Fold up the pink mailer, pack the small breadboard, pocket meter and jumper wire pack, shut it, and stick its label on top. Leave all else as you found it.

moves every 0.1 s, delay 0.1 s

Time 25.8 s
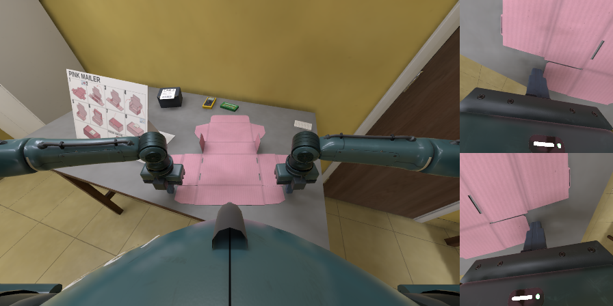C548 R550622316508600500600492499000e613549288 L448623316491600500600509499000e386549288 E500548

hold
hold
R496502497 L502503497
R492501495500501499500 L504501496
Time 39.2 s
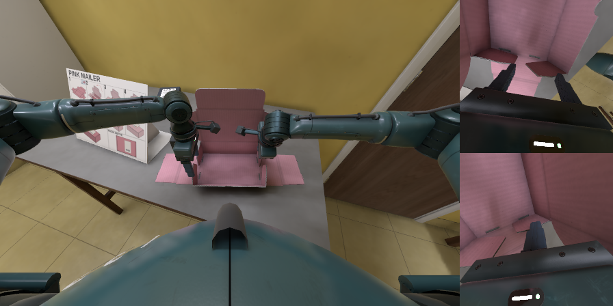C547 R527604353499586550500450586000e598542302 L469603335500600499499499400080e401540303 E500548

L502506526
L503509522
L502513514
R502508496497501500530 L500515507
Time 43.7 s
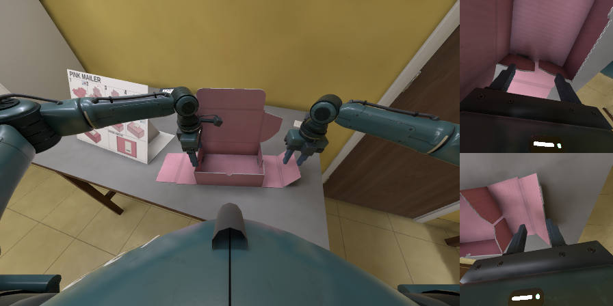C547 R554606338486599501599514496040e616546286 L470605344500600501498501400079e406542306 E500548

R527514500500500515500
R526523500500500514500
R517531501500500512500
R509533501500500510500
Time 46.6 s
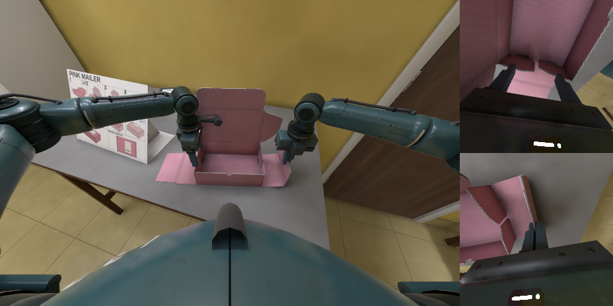C547 R548604338500600500600500496002e608545294 L470605344500600501498501400080e406541306 E500548

R483476502500500497500
R480478503500500497500
R477481503500500496500
R475484503500500495500
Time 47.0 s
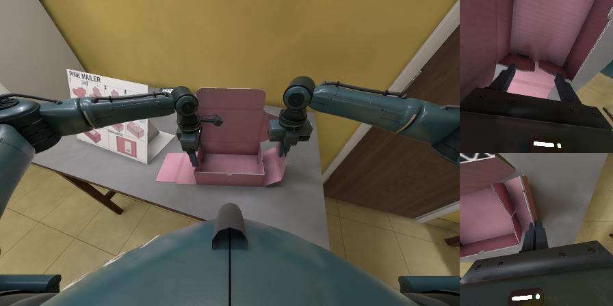C547 R541594338507600500600493496002e601541300 L470605344500600501498501400080e406541306 E500548

R473488503500500495500e474489517
R474491503500500495513
R482496503
hold
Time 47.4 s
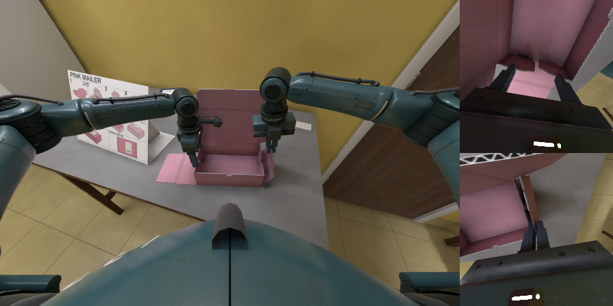C547 R531591338514599499599486496014e591538307 L470606344500600501498501400080e406542306 E500548

hold
R502500502500499501525
R511498501500499505500
R523496501500500511536
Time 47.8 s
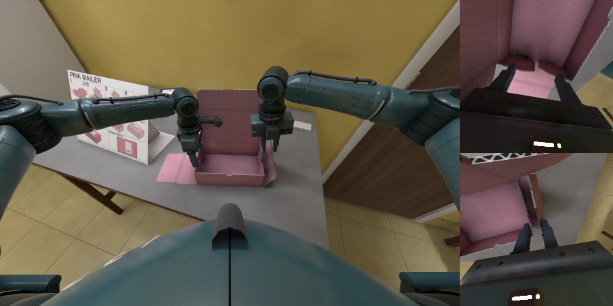C547 R533591338511599500599489496033e594539305 L470606344500600501498501400079e406542306 E500548

R536496500500501516500
R543496500500500517500
R547502499500500515500
R547508499500500512500
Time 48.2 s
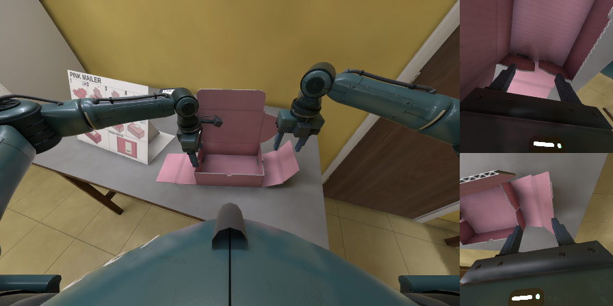C547 R549589338489599501599511496060e613541290 L470606344500600501498501400079e406542306 E500548

R547514499500500510500
R543517500500500509505
R529526500500500507500
R511532501500500505500
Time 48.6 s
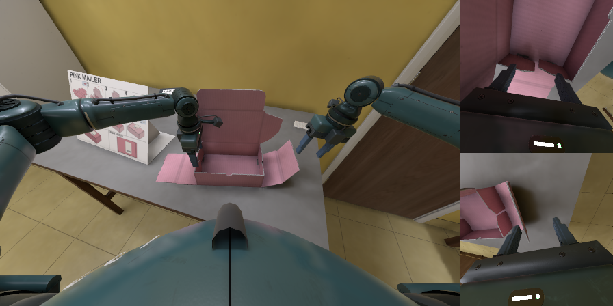C547 R566596337476597502597524496065e623544276 L470606344500600501498501400079e406542306 E500548

R490526502499500505500
R474514503500500507506e495505508
R465507504500500510500
R462507503500500513500
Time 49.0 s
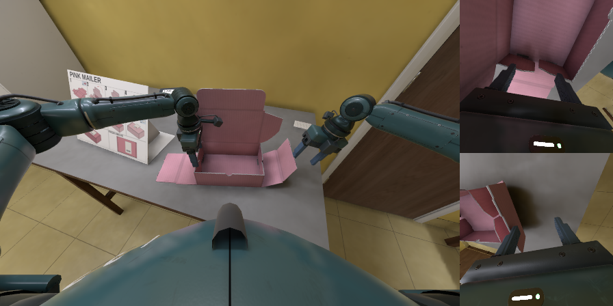C547 R558602338466594502594534497071e622546277 L470605344500600501498501400080e406542306 E500548

R462511503500500517500
R462515502501500520500
R463512502501500519500
R462507502500500517500
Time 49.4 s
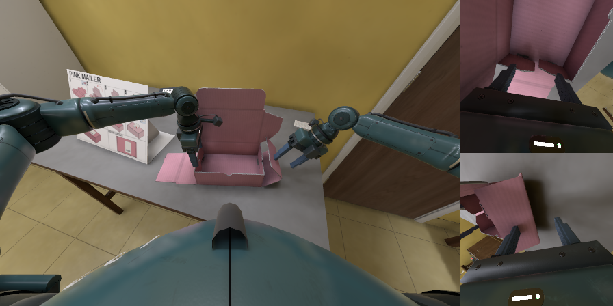C547 R543606338443582503582557497071e620553278 L470605344500600501498501400080e406542306 E500548

R462501503500500510500
R464498503500500503491e487503517
R467498503500499495500
R473502503500500489487
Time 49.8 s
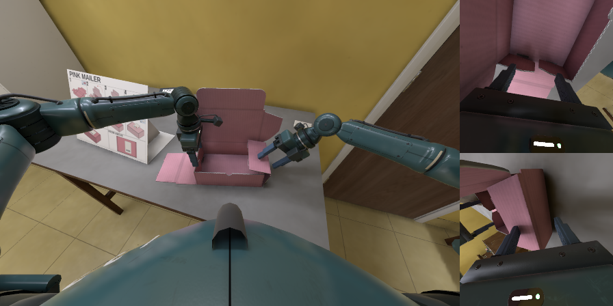C547 R528605339437578503578563497062e615555284 L470605344500600501498501400080e406542306 E500548

R483507504502502482500
R493510505505503478495
R498510507508504475500
R500511508510505475495
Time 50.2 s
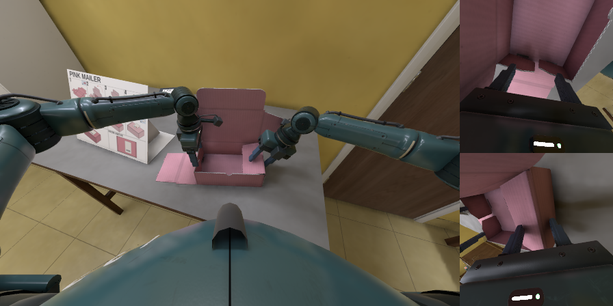C547 R523608340462592511592538497053e607552294 L470605344500600501498501400080e406542306 E500548

R502513510514505478500
R503517511517504480494
R504519512519503481500
R504519512518502483486e479503513
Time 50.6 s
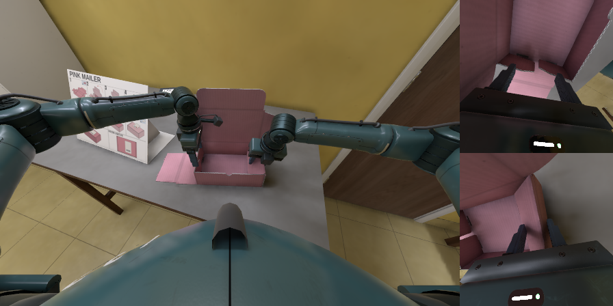C547 R524614343491594534599510497042e599551301 L470605344500600501498501400080e406542306 E500548

R505513509514502488500
R506507505509501495480
R508506503504500499500
R509506502501500499490
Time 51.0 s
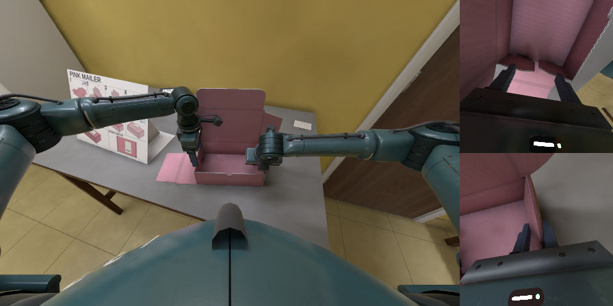C547 R527616345501588547600501496019e597551302 L470605344500600501498501400080e406542306 E500548

R507504502500501499491
R506504502499501499491
R506504502499501499492
R504503503499500499494
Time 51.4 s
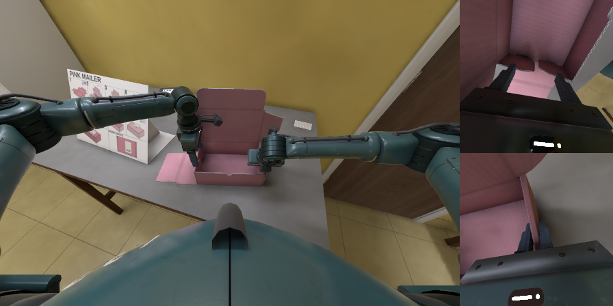C547 R528617345501588548600501496012e598552301 L470605344500600501498501400080e406542306 E500548

R504502502499501499494
R503502502499501499494
R503502502499501499495
R503502502499501499495
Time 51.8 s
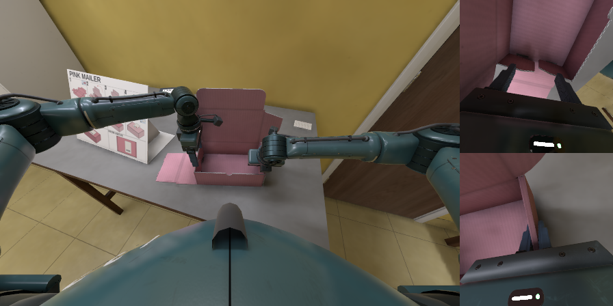C547 R528617345501588547600501497009e598552301 L470605344500600501498501400080e406542306 E500548

R503502502499501499495
hold
hold
R505500502501501495510
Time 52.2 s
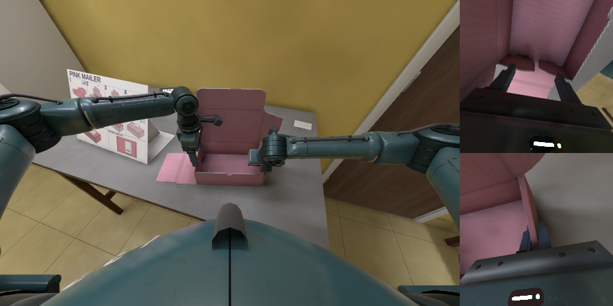C547 R528617345501588547600501497009e598552301 L470605344500600501498501400080e406542306 E500548

R507499502502500491513
R509498503503501489500
R507498503503500490500
R506501502502501493500
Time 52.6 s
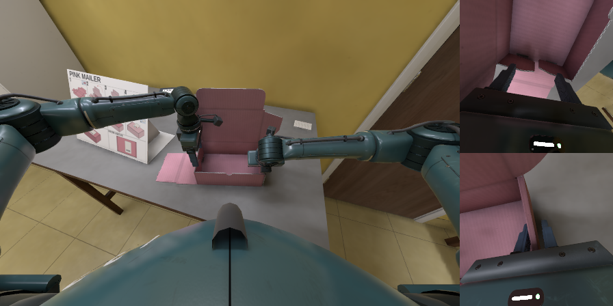C547 R530616345511586551599489497023e595551303 L470605344500600501499501400080e406542306 E500548

R505505502
R505509502
R505512502
R505517502
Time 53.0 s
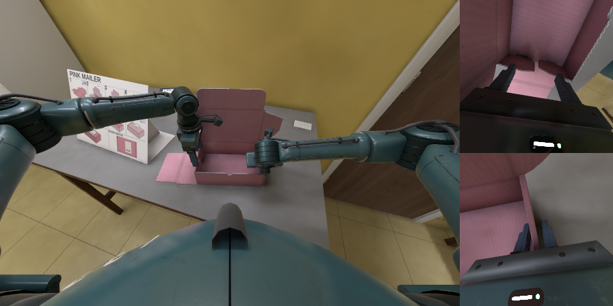C547 R530618345513584552599487496023e594552303 L470605344501600501499501400080e406542306 E500548

R505519501
R506522501
R506525501
hold
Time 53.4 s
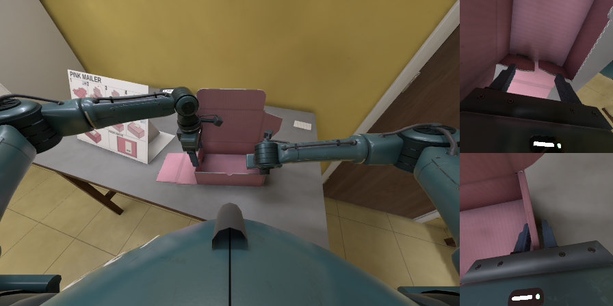C547 R530619345512585551599488496022e594553304 L470606345501600501499501400080e406542306 E500548

R506523502
hold
hold
R503516503501501501500e501503499 L498509500
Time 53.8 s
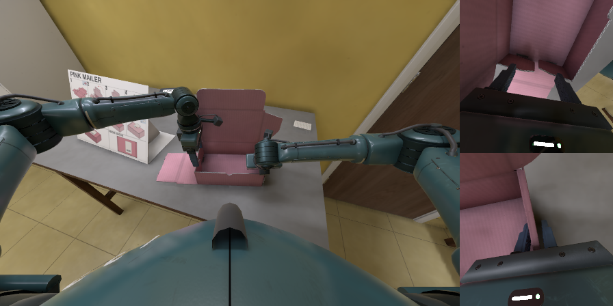C547 R530620345512586550599488497022e594553304 L470606345501600501499501400079e406542306 E500548

R500511503500501505494 L498504500
R498505504499501508500 L498499500
R498500505500501508480 L498493500
R499499505501500505500 L500484500
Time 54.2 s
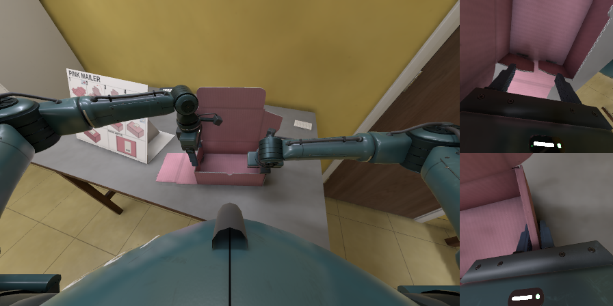C548 R529619344503589546600498496011e597552301 L470604344500600500499500400080e406541305 E500548

L500478499500498500476
R502500500 L495486497500490499500
R504501500 L489497495499479499500
R512502499 L486504493498471499500
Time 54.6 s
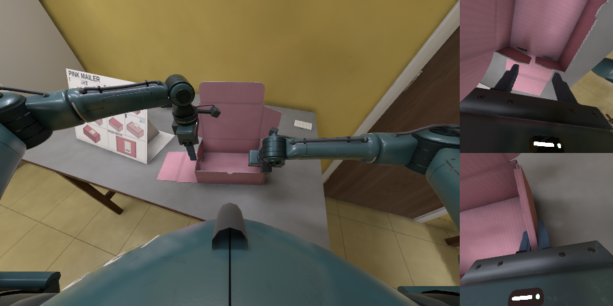C548 R529619345501588547600501496009e599552300 L468598343501600500513499401060e403539303 E500548

R520502499 L485504492498467499500e484501490
R524502499500500499500 L484504491498465498500e482500488
R523502500 L483504492498465498484
R519502500 L483507494498465498500
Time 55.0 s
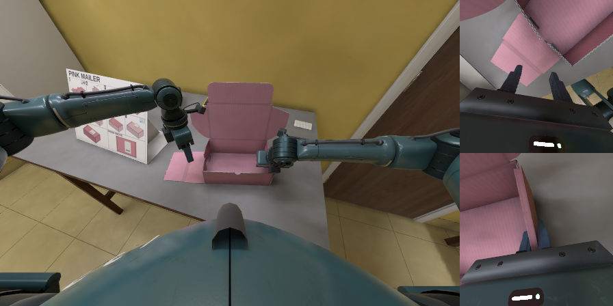C548 R538619344501588547600501496009e606551295 L461600339504600498558496419053e396540299 E500548

R515502500 L484510496498465499500
R511502500 L484515499498464499500
R509502500 L483521503498464498500
R506502500 L483527507498465498500e491509491
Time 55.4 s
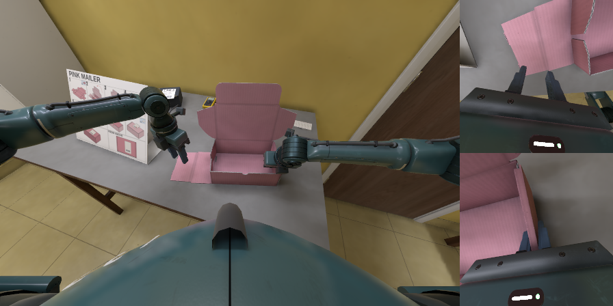C548 R542619344501589546600501496009e609550292 L454606339507600498591493459040e390543294 E500548

R504502501 L484530508498467499500
L488533507499474499500
L492535504499483499500
L496529502500492500500
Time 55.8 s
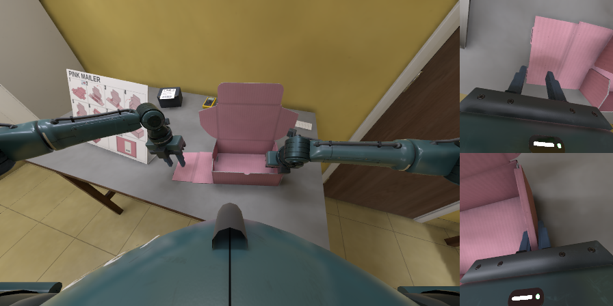C548 R543619344501589546600501496009e610550292 L449619341510600499599490495040e389548292 E500548

L500519501
L501509500
hold
R500503501
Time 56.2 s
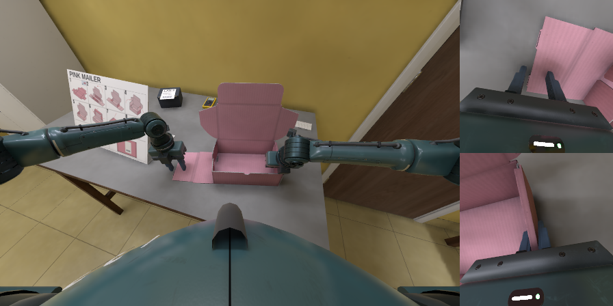C547 R543619344501589546600501496009e610550292 L448623342509600500600491498040e390550293 E500548

hold
hold
L501500503
L502496506
L502500507
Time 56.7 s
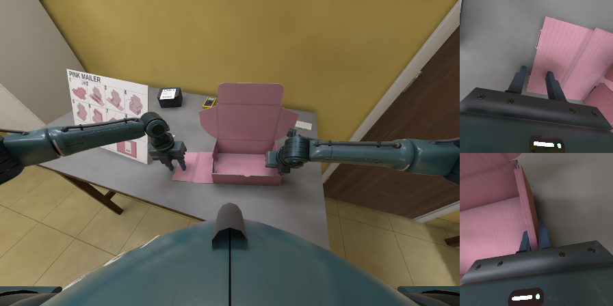C547 R543619344501589546600501496009e610550292 L449622342508600500600492498040e390550293 E500548

L501507503500501499500
L501508501
hold
hold
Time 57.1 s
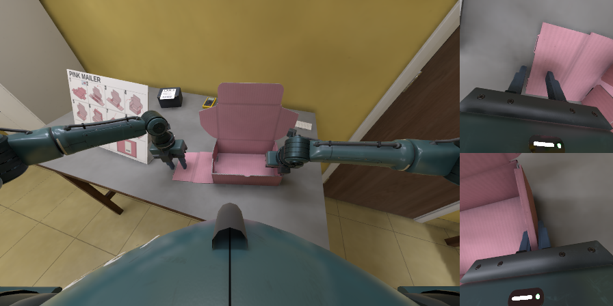C547 R543619344501588547600501496009e610550292 L449623344509600500600491497040e391550294 E500548

L504504500
L508501500
L512501500
L512500500
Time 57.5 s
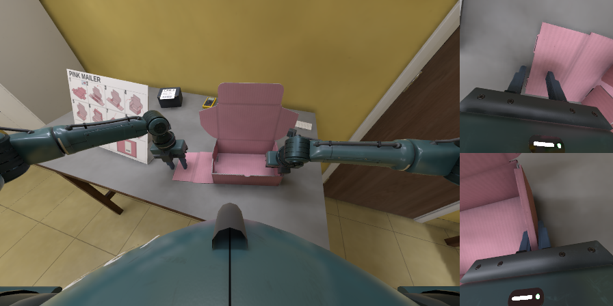C547 R543619344501589546600500496009e610550292 L451623343508600500600492497041e392550294 E500548

L508496500500501498500
L507491500500501497500e499493501
L508483500500501496500
L510478500500500495500
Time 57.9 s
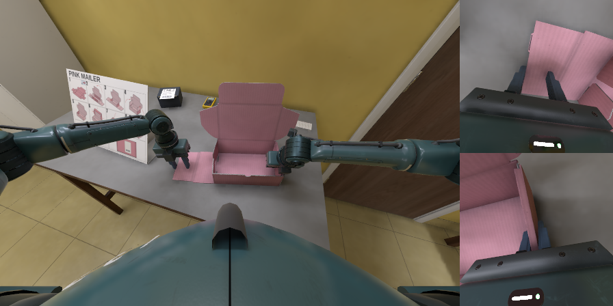C547 R544619344501589546600500496009e610550291 L452620343509600500600491497042e392548295 E500548

L515474499500500495500
L519474499
L524477499500501499500
L523482499500501500500
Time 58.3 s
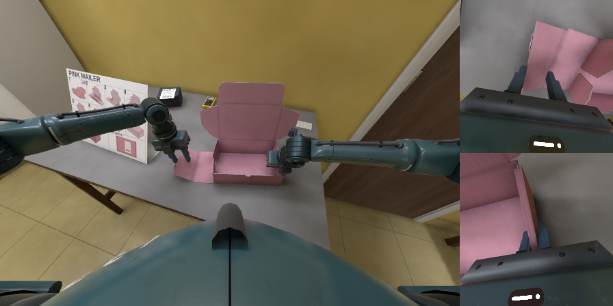C547 R544619344501589546600500496009e610550291 L456610343512599500599488497041e393545296 E500548

L506491500500500495500
L483502501499500488500
L471513501499500485500
L473521501500500486500
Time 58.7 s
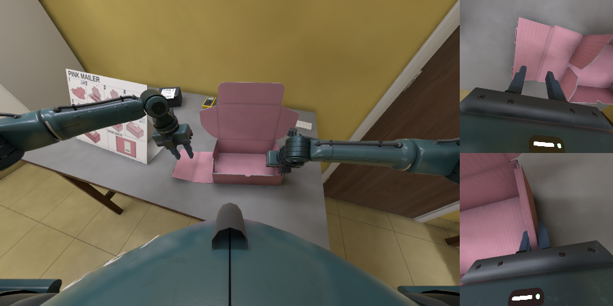C548 R544619344501589546600500496009e610550291 L455607343521598499598479497040e388546291 E500548

L483530500500500488500
L491533500500500490500
L501523500e500509497
L510508501e504501504
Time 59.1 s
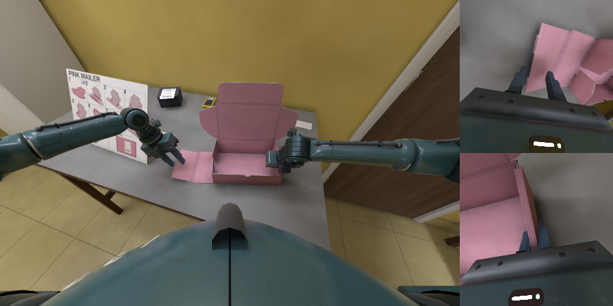C548 R543619344501589546600500496009e610550291 L449619343537593498593463497040e384552286 E500548

L514496501
L513491499500500503500
L513486499500500508500
L517484499500501511490
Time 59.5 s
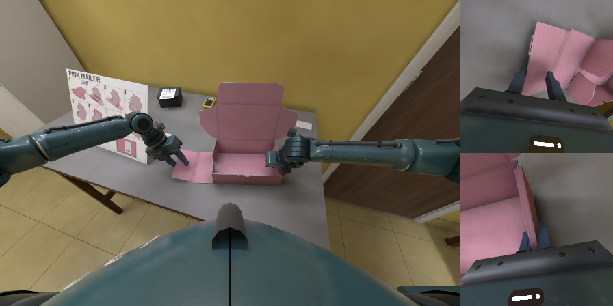C547 R544619344501589546600500496009e610550291 L454618343534594499594466497041e387550289 E500548

L519484499500500514500
L519486499500500515500
L519489500500500514500
L518493500501500511500
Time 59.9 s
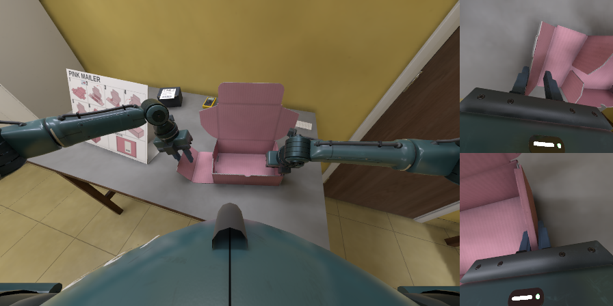C547 R544619344501589546600500496009e610550292 L460611343515599499599485497031e395546298 E500548

L512496500501500507500
L506499500
hold
L500501500500500500469
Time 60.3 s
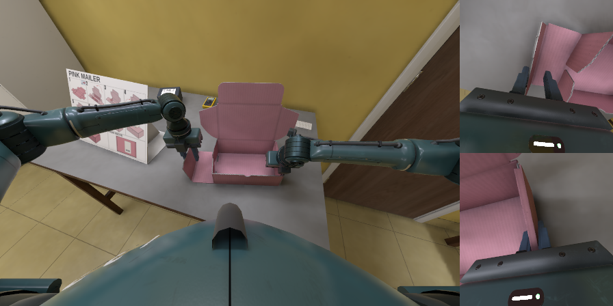C547 R544619344501589546600500496009e610550292 L464609343507600500600493497031e399545301 E500548

hold
hold
L501501500
hold
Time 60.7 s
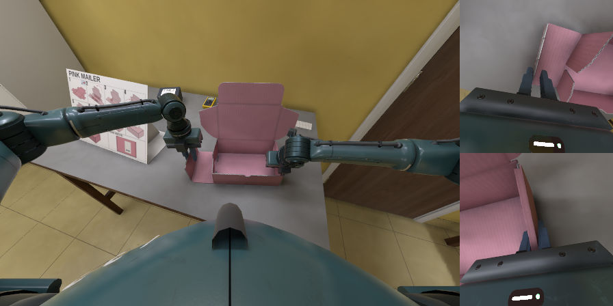C547 R544619344501589546600500496009e610550291 L464609343506600500600494496007e399545301 E500548

hold
hold
hold
L504493499499499502500
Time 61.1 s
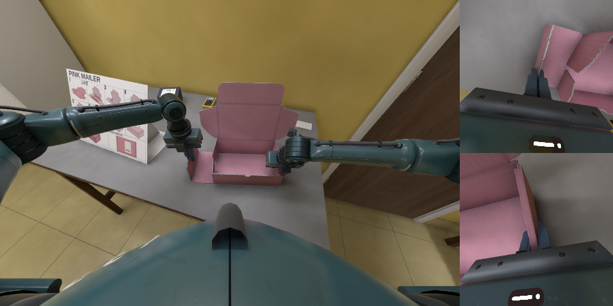C547 R544619344501589546600500496009e610550291 L464610343506600500600494496002e399545301 E500548

L507485498499499505500
L511479498499499505500
L514476498499499503500e513484509
Re498500502 L517476499499500503500
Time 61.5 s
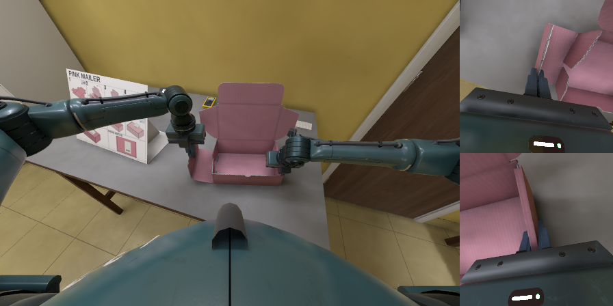C547 R544619344501589546600500497009e610550291 L467601343498600501600502497002e404540304 E500548

L521478499499500503500
L523481499500500504500
L525484499500499504500
L527487499500499505500
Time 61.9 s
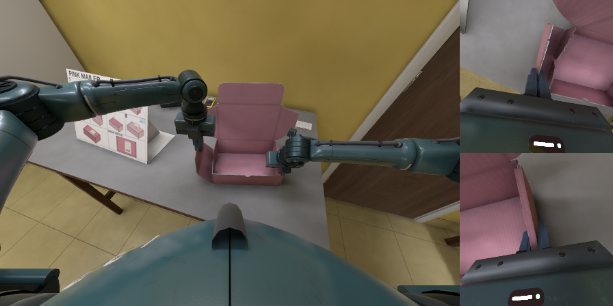C547 R544619344501589546600500497009e610550292 L475593342490600501599510496002e413534309 E500548

L527490499500500504513
L518495500500500503500
hold
hold
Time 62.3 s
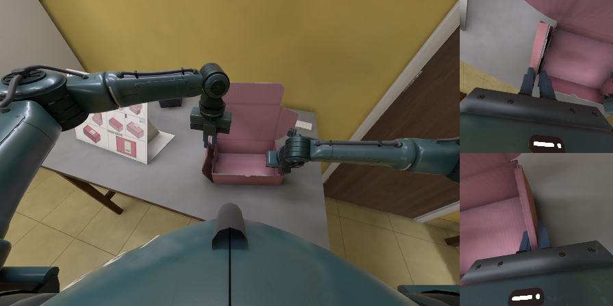C547 R543619344501589546600500497009e610549292 L483591342485599501599515496015e422533311 E500548

L498499500500499498525
L489497500499500494500
L476495501499500489536
L464495502499500484500
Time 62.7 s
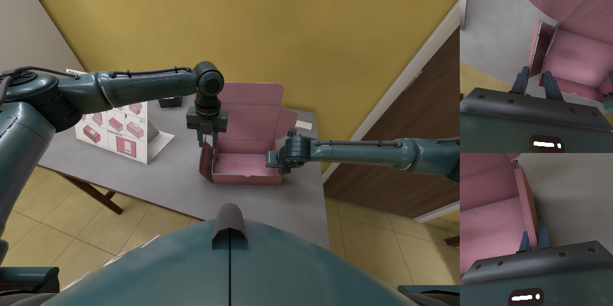C548 R543619344501589546600500497009e610550292 L478590342493600500600507497042e414534309 E500548

L457495502500500483500
L453500502500500485500
L452506501499500487500
L452513501499500490500e462510467
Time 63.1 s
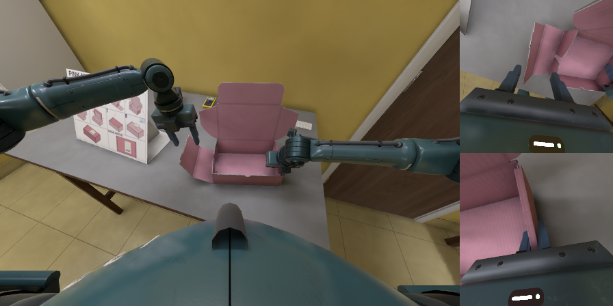C547 R543619344501589546600500497009e610550292 L459589343515599500599485497060e392538296 E500548

L456517502500500492505e469509469
L471526501500500494500e481510479
L489531501499500495500e492512490
L510525500499500495500
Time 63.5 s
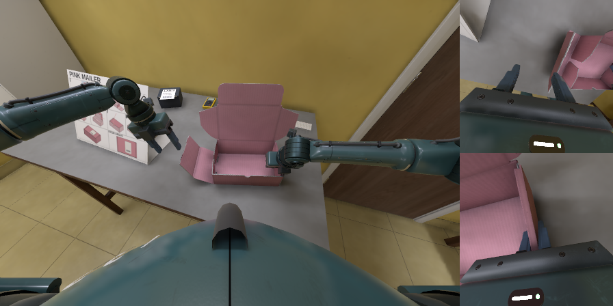C547 R544619344501589546600500497009e610550292 L447599343526597499597474497065e383543287 E500548

L525512500500500493505
L535506499500500490500
L538507499500500486500
L538511499499499483500
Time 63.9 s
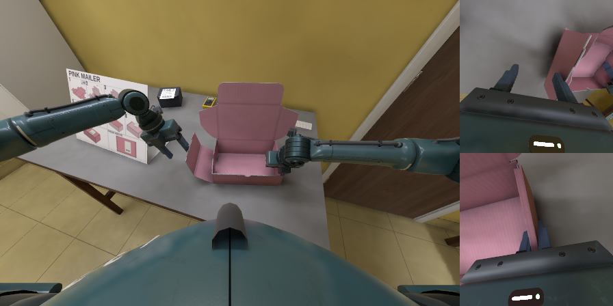C547 R543619344501589546600500497009e610549292 L459603343539592499592461497070e386547289 E500548

L537513500499499480500
L537511499500500481500
L537506500500500483500e508516503
L537500499500500490500
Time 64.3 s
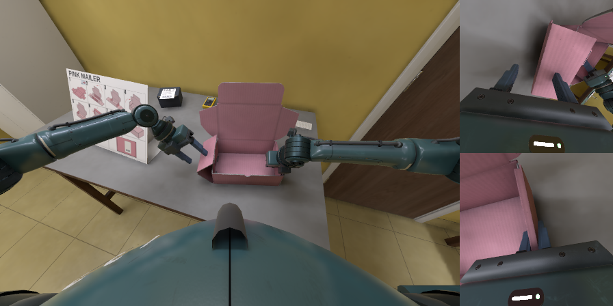C547 R544619344501589546600500496009e610550292 L475607342562578498578438497070e389555289 E500548

L535498499500500497492
L533498499500500505500
L528501500501500511490
L517506501504498517500
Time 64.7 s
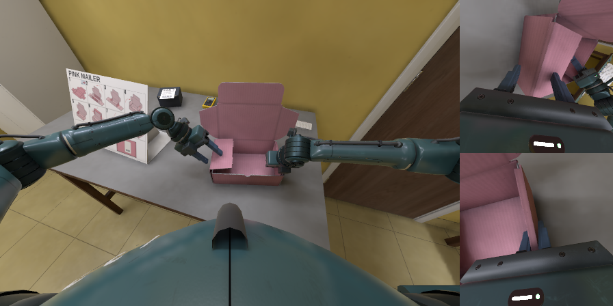C547 R543619344501589546600500496009e610550292 L488606342559581499581441497057e396555297 E500548

L507509503507497522495
L502510505509496524500
L500510506511495524495e526479519
L499513508515495521500e523483515
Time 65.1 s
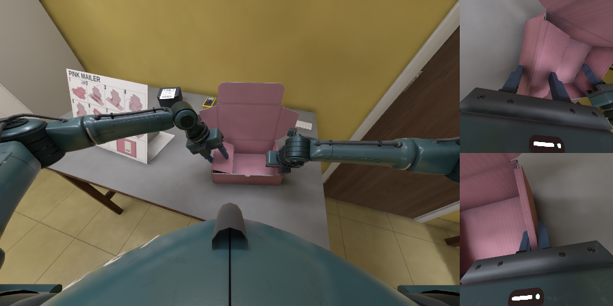C547 R543619344501589546600500496009e610550292 L490610343530594512595470497048e406548304 E500548

L498515510518496519494e523493512
L496518510520497518500e523500510
L496518510520498516486
L495513507515499511500
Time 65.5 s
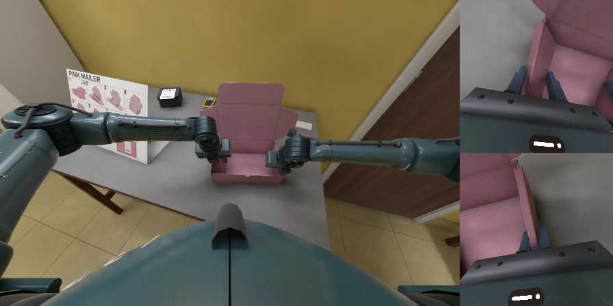C547 R543619344502589546600500496009e610550292 L489616347505592539600496497035e415546309 E500548

L493508504509500505479
L491506503
L491505502501499500490
L493503502500499501492
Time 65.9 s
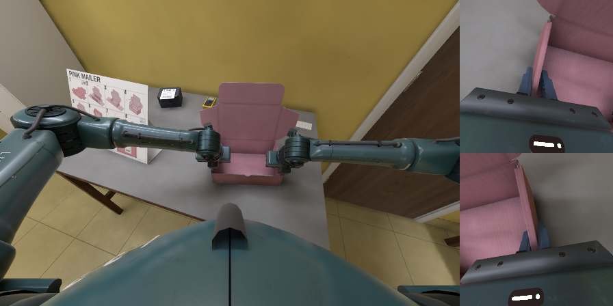C547 R543619344502589546600500496009e609550292 L487617348503588547600499496016e414547309 E500548

L494503502500499501492
L496502502500499501494
L497502502500499500495
L497502502500499500495
